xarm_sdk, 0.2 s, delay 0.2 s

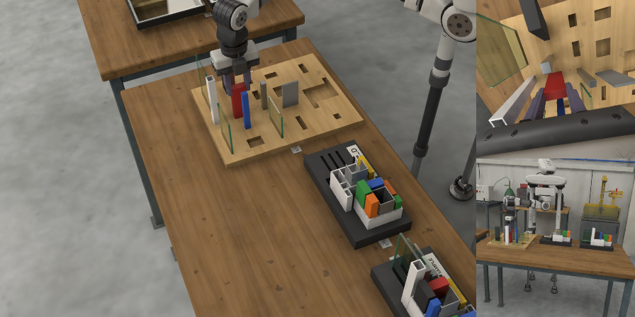R 757 -222 97, 0 0 -100, -99 13 0, 38. Base. Camera 1192 811 1071, -25 -62 -74, -89 45 -8
arm.set_servo_cartesian([757.1, -221.5, 97.4, -179.8, -0.1, -97.2])
arm.set_gripper_position(293)
base.move(0.0, 0.0, 0.0)

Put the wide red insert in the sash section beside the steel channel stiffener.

arm.set_servo_cartesian([757.2, -221.5, 133.1, -179.7, -0.2, -97.2])
arm.set_gripper_position(216)
